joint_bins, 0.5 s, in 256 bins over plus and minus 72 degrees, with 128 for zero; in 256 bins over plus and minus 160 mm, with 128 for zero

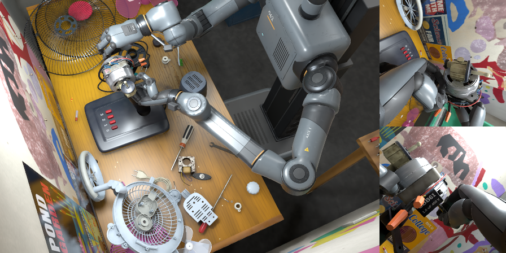R joints 44 12 -20 109 -8 -77 20, 675 -89 391, 64 -10 -77, 77 21 61, 0, tips 15 44 121, 24 50 124, 6 49 121, -14 43 56. L joints 58 68 -65 119 8 -19 -142, 618 0 373, 36 -88 30, -67 -2 74, 0, tips 17 -39 106, 24 -49 106, 6 -44 64, -13 -41 57. Torso joints 589. Base. Camera 675 587 1384, -16 -35 -93, -94 33 4

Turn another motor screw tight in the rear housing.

128 128 128 128 128 128 128 0 128 128 128 128 128 128 128 128 128 128 128 128 126 127 129 128 125 128 128 0 127 127 129 128 128 130 128 127 127 128 127 128 128 128 128 128
